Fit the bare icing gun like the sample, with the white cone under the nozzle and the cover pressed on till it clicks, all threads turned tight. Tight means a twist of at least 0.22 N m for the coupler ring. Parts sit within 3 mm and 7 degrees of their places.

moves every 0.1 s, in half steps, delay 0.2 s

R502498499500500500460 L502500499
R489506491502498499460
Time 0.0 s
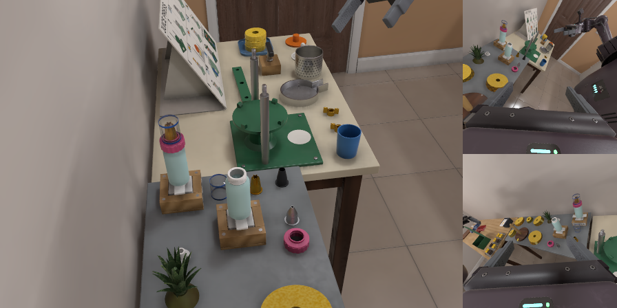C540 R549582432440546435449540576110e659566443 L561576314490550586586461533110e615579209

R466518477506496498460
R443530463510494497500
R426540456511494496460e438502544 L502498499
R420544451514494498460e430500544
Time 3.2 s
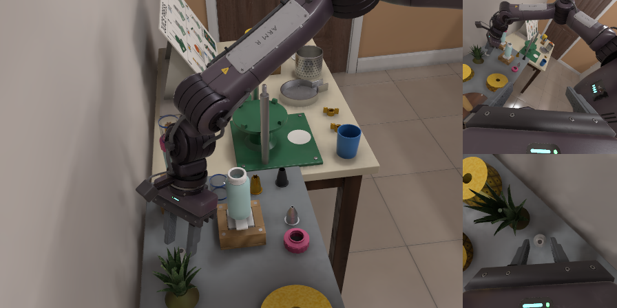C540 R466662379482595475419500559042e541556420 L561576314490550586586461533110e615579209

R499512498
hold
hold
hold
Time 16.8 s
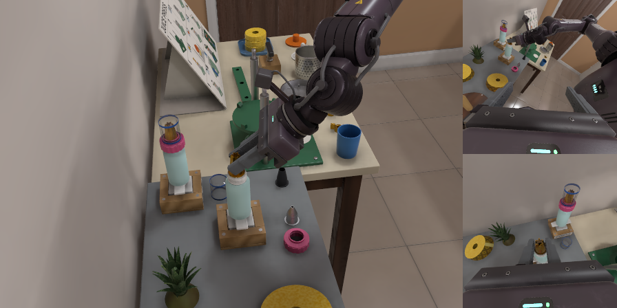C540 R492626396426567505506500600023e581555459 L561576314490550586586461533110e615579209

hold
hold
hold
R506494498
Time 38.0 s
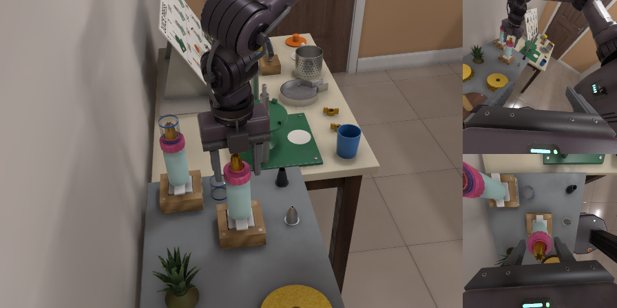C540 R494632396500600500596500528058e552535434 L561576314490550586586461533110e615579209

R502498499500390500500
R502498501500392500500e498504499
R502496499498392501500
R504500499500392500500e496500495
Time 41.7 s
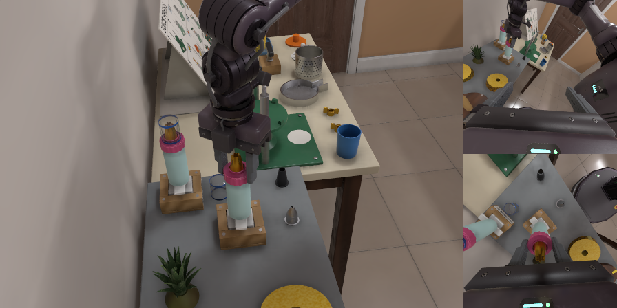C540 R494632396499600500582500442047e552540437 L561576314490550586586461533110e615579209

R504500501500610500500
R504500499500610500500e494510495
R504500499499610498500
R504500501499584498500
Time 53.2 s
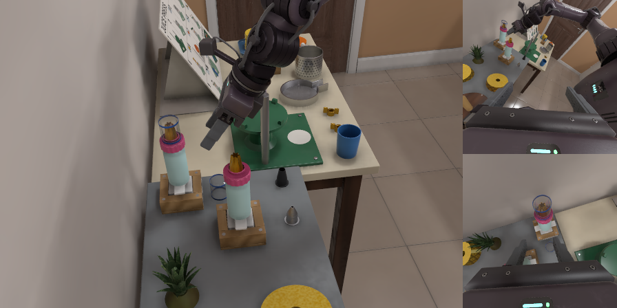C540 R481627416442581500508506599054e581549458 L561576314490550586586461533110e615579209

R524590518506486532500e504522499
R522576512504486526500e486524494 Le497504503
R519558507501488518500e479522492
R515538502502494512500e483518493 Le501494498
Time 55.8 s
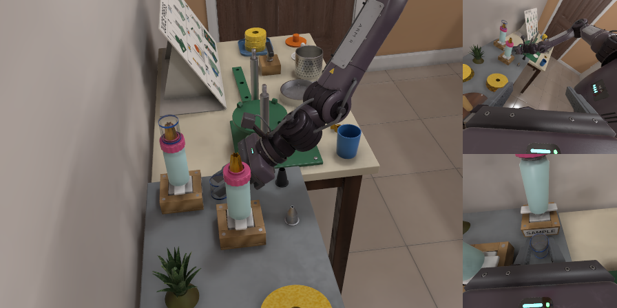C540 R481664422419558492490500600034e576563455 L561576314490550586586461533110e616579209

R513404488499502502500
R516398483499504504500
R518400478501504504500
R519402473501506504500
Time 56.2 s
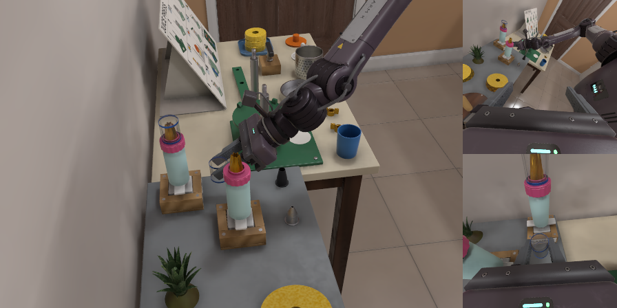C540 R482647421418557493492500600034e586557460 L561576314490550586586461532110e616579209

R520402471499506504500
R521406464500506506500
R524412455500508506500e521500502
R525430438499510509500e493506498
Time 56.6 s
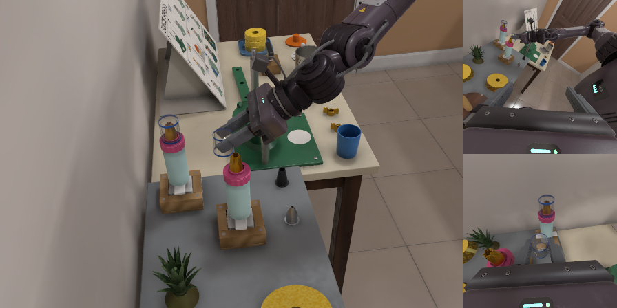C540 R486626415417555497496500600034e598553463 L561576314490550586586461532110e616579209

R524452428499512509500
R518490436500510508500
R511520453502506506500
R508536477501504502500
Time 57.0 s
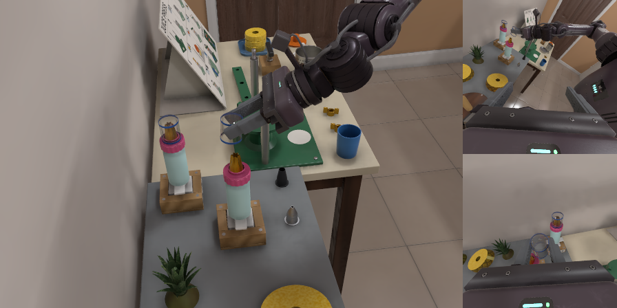C540 R491611402413550503503500600034e597553463 L562576314490550586586461533110e615579209

R505536494
R505522503
R504506501
hold
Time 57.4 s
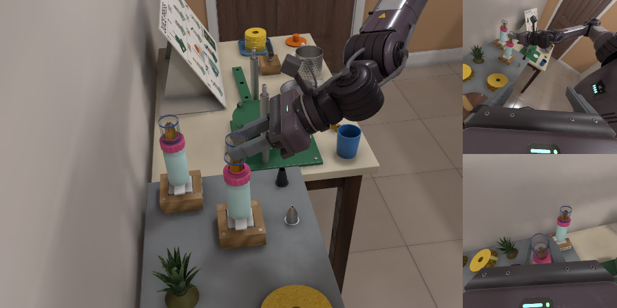C540 R493617396413548506507500600034e589555461 L561576314490550586586461533110e615579209

hold
hold
hold
R504504499
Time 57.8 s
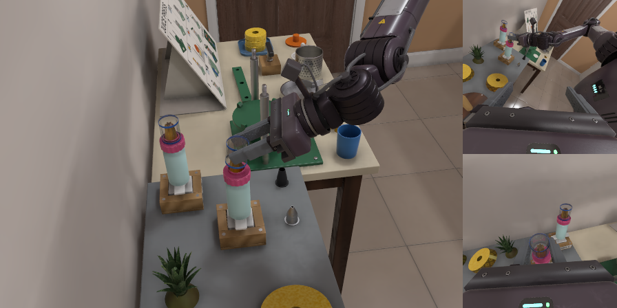C540 R493618396412548506507500600036e588555461 L561576314490550586586461533110e615579209

R506512498
R504514499
R502510499
R500506500
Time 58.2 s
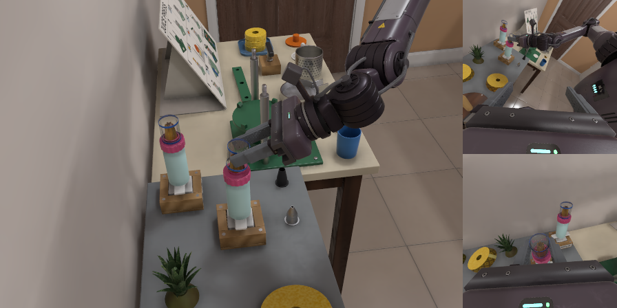C540 R493620396413548506507500600036e588555461 L561576314490550586586461533110e615579209

R498504501
R498502501499500498500
R499502498498500494500
R499504498498498486500
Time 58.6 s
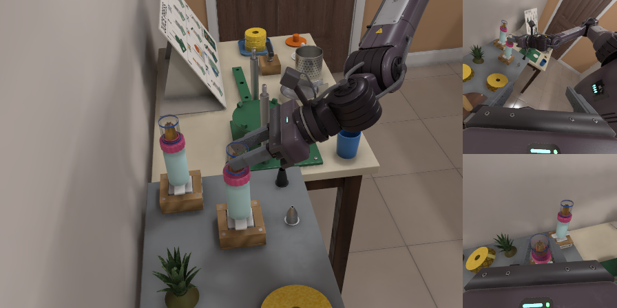C540 R492621396413548506507500600036e587556460 L561576314490550586586461533110e615579209

R500502500498500480500
R503500503500502485500
hold
hold
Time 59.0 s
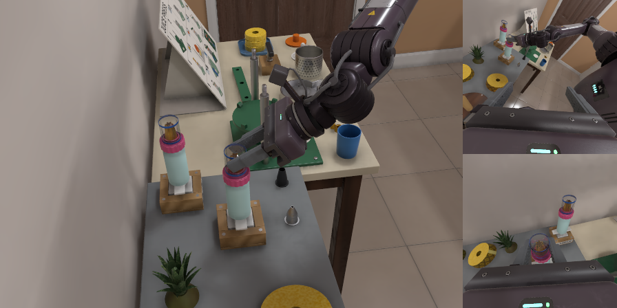C540 R492622396418557505507501600036e586555460 L561576314490550586586461533110e615579209

hold
R502506499
R500512500
R500516500
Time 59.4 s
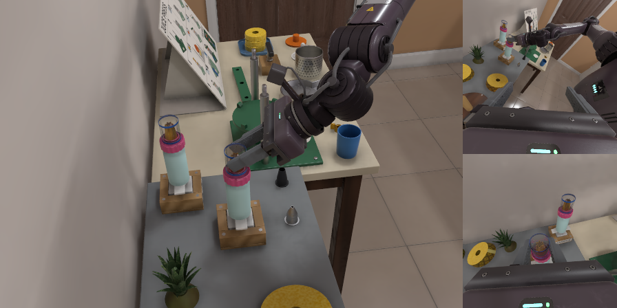C540 R492622396419558505507501600036e585555460 L561576314490550586586461533110e615579209

R500522500
R500522500
hold
hold
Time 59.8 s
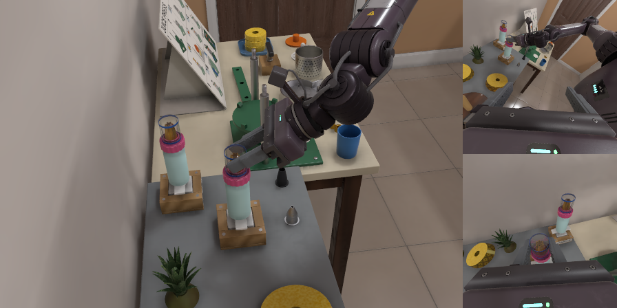C540 R492623396418557506507501600036e585555460 L562576314490550586586461532110e615579209

R500514500
R502504499
R502496499
R504488499
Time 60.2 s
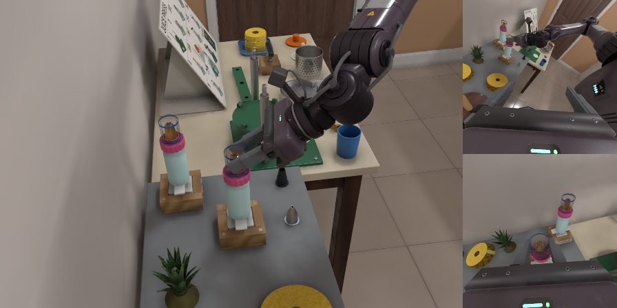C540 R492623396418557506507500600036e585555460 L562576314490550586586461533110e615579209

R506488500
hold
hold
hold
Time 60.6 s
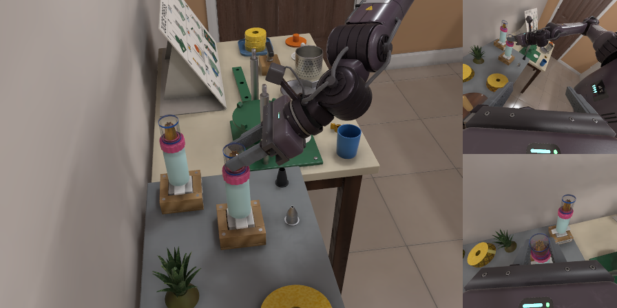C540 R492622396419558505507500600036e585555460 L561576314490550586586461533110e615579209

hold
R502504499
R504508499500500500524
R504506499
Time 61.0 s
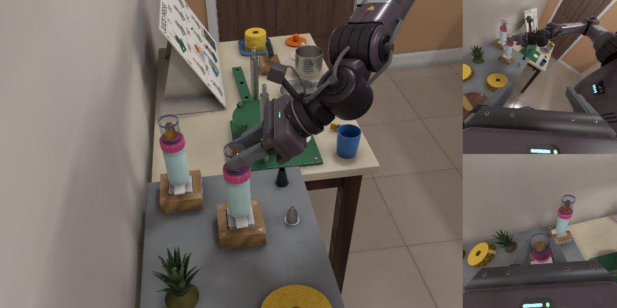C540 R492622396418558505507501600036e586555460 L561576314490550586586461533110e615579209

hold
hold
hold
hold
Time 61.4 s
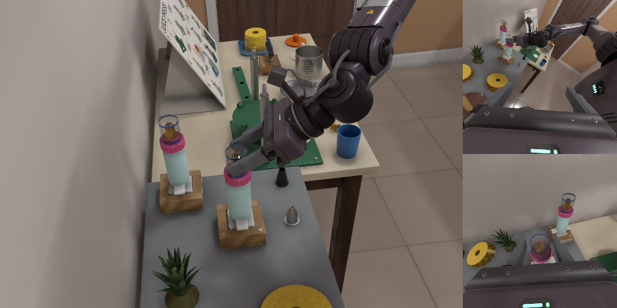C540 R492623396418558505507501600060e585555460 L561576314490550586586461533110e615579209

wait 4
Re502508499
hold
Re504512499
R500496500500500500500
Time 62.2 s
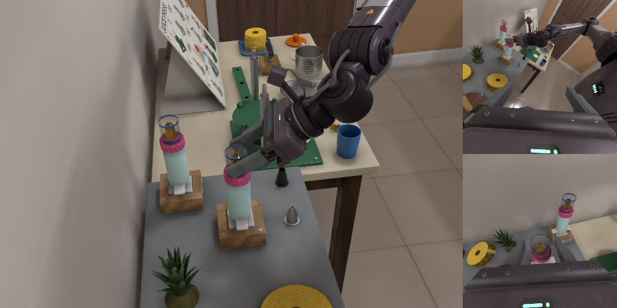C540 R492623396418558505507501600060e586556460 L561576314490550586586461533110e615579209

hold
Re504514499
hold
hold
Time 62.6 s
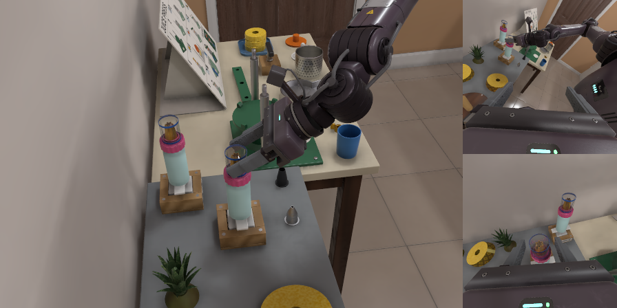C540 R492623396419558505507500600060e586557460 L561576314490550586586461533110e616579209

Re502510499
hold
Re504516499
hold
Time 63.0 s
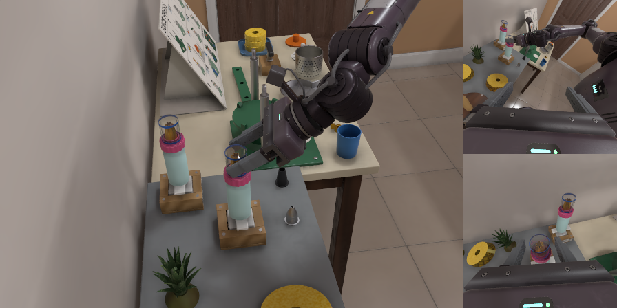C540 R492623396419558505507500600060e587559460 L561576314490550586586461533110e616579209

Re506516500
hold
Re506518498
Re508524500
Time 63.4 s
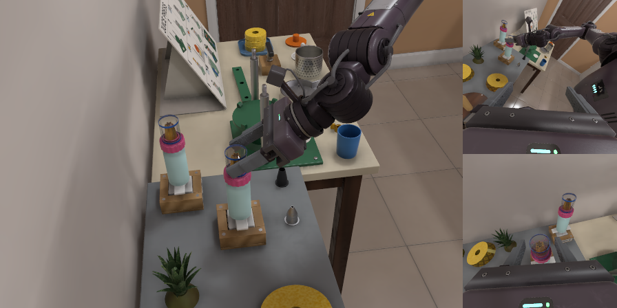C540 R492622396419558505507500600060e589561460 L561576314490550586586461533110e615579209

R504500499e510526499
Re511528496
Re513532496
Re515536495
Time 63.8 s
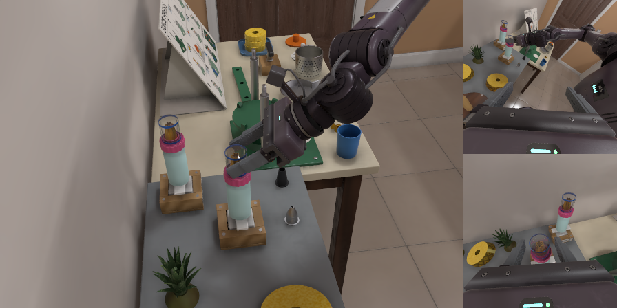C540 R492623396419558505507500600060e590565460 L561576314490550586586461533110e615579209

Re519544492
Re524552489
Re529558485
Re532564480
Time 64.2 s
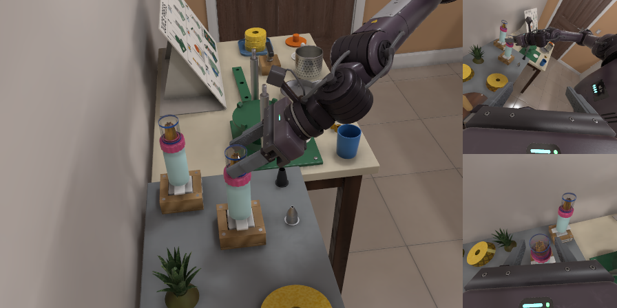C540 R492623396419558505507500600060e594572460 L561576314490550586586461533110e615579209

Re532568474
Re532568469
R518482499e531544478
R537464497e530520489
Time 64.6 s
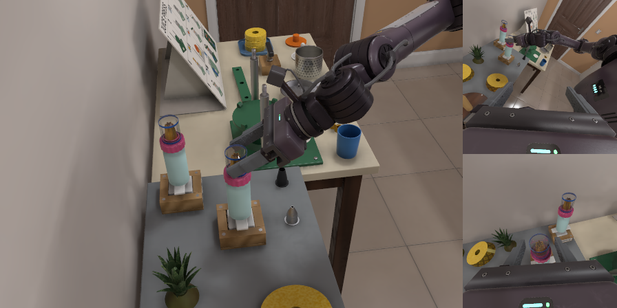C540 R492623396419558505507500600060e601585455 L561576314490550586586461533110e616579209

R551450495e529516491
R559442495e523532478
R558444497e511554461
R546456499e491570444
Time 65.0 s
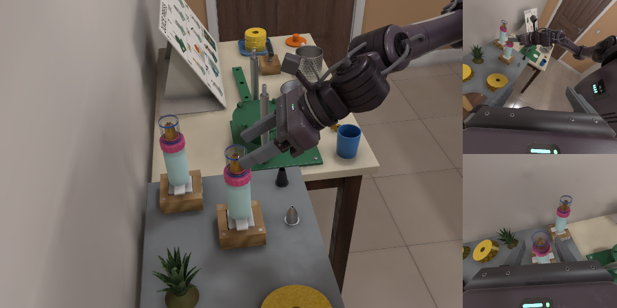C540 R499616395419558505506500600060e609592452 L561576314490550586586461532110e616579209

R533468498e472576429
R518482499e472550450
Re483518480
hold
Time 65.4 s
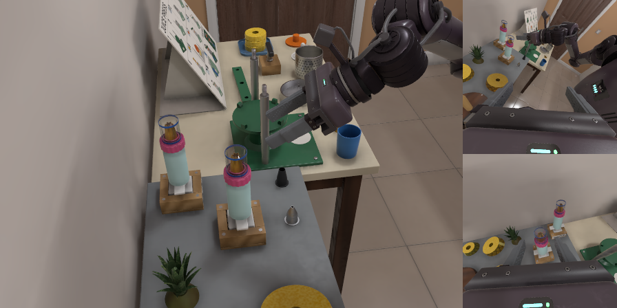C540 R509606395418558505507500600060e609606441 L562576314490550586586461533110e615579209

hold
hold
hold
hold
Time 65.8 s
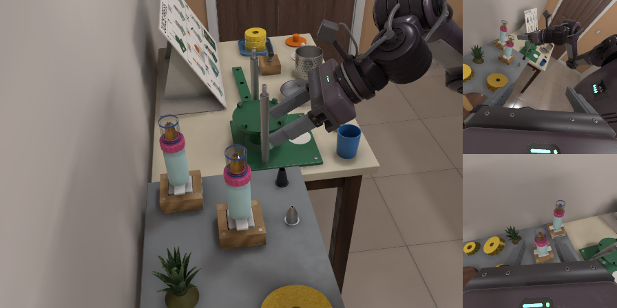C540 R509605395419558505507500600060e607608438 L561576314490550586586461533110e616579209

hold
hold
hold
hold
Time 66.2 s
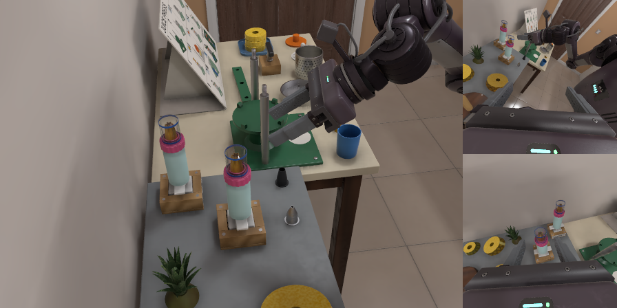C540 R509605395419558505507500600060e607608439 L561576314490550586586461533110e616579209

hold
hold
hold
hold
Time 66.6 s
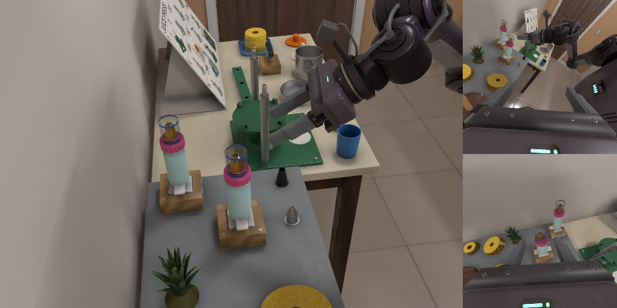C540 R509605395419558505507500600060e607608439 L561576314490550586586461533110e616579209

done
